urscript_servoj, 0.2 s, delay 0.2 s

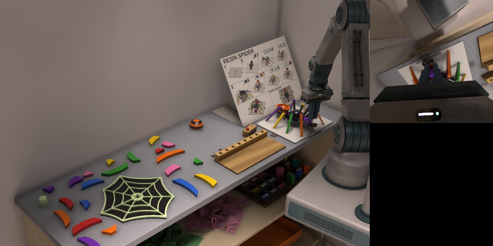R joints 53 26 5 120 -4 34 -16, 342 -320 83, 0 0 -100, 49 87 0, 10. Torso joints 542. Base. Camera -399 1453 1108, 54 -68 -50, -78 -62 0
servoj([0.9208, 0.4563, 0.0850, 2.0992, -0.0681, 0.5879, -0.2753])
rq_move(231)
set_torso([0.542])
set_base([0.000, 0.000, 0.0000])

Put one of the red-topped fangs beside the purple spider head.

servoj([0.9200, 0.4619, 0.0836, 2.1032, -0.0696, 0.5744, -0.2749])
rq_move(255)
